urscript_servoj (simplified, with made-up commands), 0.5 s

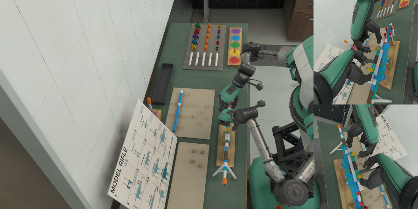R joints 77 39 -57 127 -116 87 -140, 415 -15 1030, 0 0 -100, 78 63 0, 36, tips 15 21 124, 24 72 125, 6 72 125, -10 40 67, -21 39 60. L joints 74 54 -52 128 79 -77 17, 420 80 1029, 0 -1 -100, -62 78 -1, 36, tips 15 -21 124, 24 -72 125, 6 -72 125, -10 -40 67, -21 -39 60. Torso joints 239. Base. Camera 540 981 2188, 15 -66 -74, -99 -9 -12
right: servoj([1.3425, 0.6766, -0.9955, 2.2242, -2.0329, 1.5241, -2.4467])
right: rq_move(160)
right: set_thumb([0.015, 0.021, 0.124])
right: set_index([0.024, 0.072, 0.125])
right: set_middle([0.006, 0.072, 0.125])
right: set_ring([-0.010, 0.040, 0.067])
right: set_little([-0.021, 0.039, 0.060])
left: servoj([1.2881, 0.9459, -0.9091, 2.2284, 1.3831, -1.3390, 0.2888])
left: rq_move(160)
left: set_thumb([0.015, -0.021, 0.124])
left: set_index([0.024, -0.072, 0.125])
left: set_middle([0.006, -0.072, 0.125])
left: set_ring([-0.010, -0.040, 0.067])
left: set_little([-0.021, -0.039, 0.060])
set_torso([0.239])
set_base([0.000, 0.000, 0.0000])

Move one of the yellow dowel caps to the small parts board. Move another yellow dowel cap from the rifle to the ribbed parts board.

right: servoj([1.3339, 0.6813, -1.0001, 2.2273, -2.0422, 1.5152, -2.4458])
right: rq_move(159)
right: set_middle([0.006, 0.073, 0.125])
right: set_ring([-0.010, 0.040, 0.066])
left: servoj([1.2905, 0.9530, -0.9249, 2.2294, 1.3797, -1.3244, 0.2880])
left: rq_move(159)
left: set_ring([-0.010, -0.040, 0.066])
left: set_little([-0.020, -0.039, 0.060])
set_base([0.000, 0.000, -0.0005])
